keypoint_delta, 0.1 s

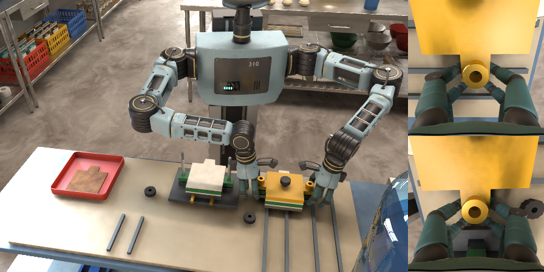R 144 863 832, 18 98 -3, -18 0 -98, 28, tips 18 -22 132, 19 23 132, -19 19 131, -19 -19 131. L 339 863 799, -18 98 3, 18 1 98, 29, tips 18 22 132, 19 -23 132, -19 -19 131, -19 20 131. Base. Camera 897, -1 61 79, 100 1 0

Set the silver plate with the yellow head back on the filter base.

R500501499496499483504499517t500523488i500465481m500470483r500530483 L499501500498499483506500517t500482492i500529486m500525488r500475488
